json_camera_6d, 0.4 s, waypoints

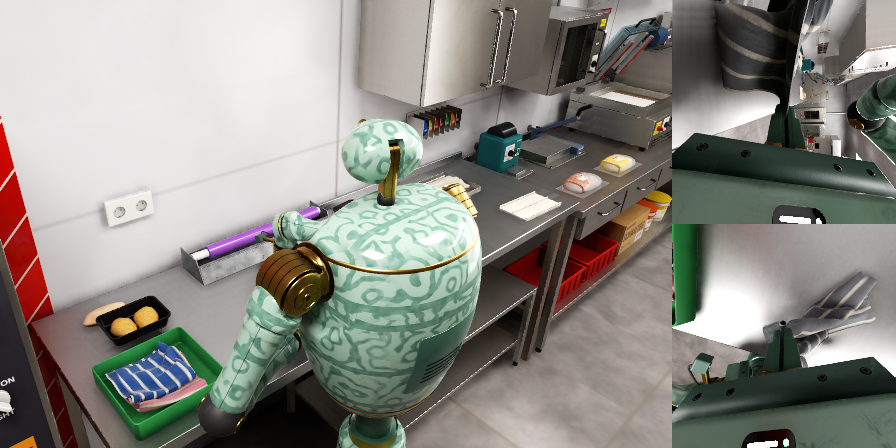R -163 182 1599, -18 84 52, 29 -46 84, 2. L -60 266 1577, 40 -24 89, 44 -80 -41, 2. Base. Camera 1105, 3 -88 -48
{"right": {"position": [-0.163, 0.182, 1.599], "rotation": [-0.940, -0.300, 0.163, 0.291, -0.455, 0.841], "gripper": 0.002}, "left": {"position": [-0.060, 0.266, 1.577], "rotation": [-0.806, -0.554, 0.209, 0.440, -0.797, -0.414], "gripper": 0.002}, "base": [0.000, 0.000, 0.000]}

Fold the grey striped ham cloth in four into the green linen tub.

{"right": {"position": [-0.175, 0.222, 1.585], "rotation": [-0.940, -0.276, 0.199, 0.310, -0.449, 0.838], "gripper": 0.000}, "left": {"position": [-0.068, 0.296, 1.557], "rotation": [-0.851, -0.472, 0.229, 0.359, -0.842, -0.402], "gripper": 0.000}, "base": [0.000, 0.000, 0.000]}
